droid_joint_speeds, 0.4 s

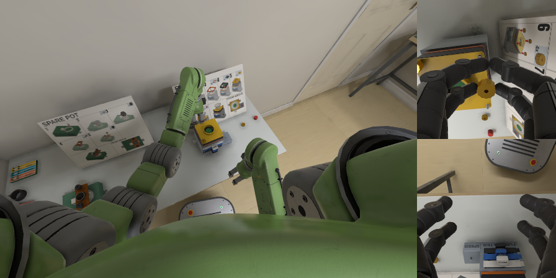R joints -3 -49 32 132 116 153 14, 233 -190 179, 0 0 -100, -26 97 0, 79, tips 18 -48 147, 18 47 146, -18 48 147, -18 -48 147. L joints -26 20 35 52 127 138 -21, 546 -25 195, -1 1 -100, 99 11 -1, 0, tips 19 10 143, 18 -5 142, -18 -17 146, -18 18 146. Torso joints 810. Base. Camera 94 -11 856, 44 -7 -89, -17 -99 0

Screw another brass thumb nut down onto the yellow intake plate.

[-0.01, 0.00, 0.00, 0.00, 0.00, 0.00, 0.01, 0.37, 0.000, 0.000, 0.000, 0.000, 0.000, 0.000, 0.000, 0.000, 0.000, 0.000, 0.000, 0.000, -0.23, 0.58, -0.50, -0.33, 0.31, -0.46, 0.31, 1.00, 0.000, 0.000, 0.000, 0.000, 0.000, 0.000, 0.000, 0.000, 0.000, 0.000, 0.000, 0.000, 0.000, 0.000, 0.000, 0.000]
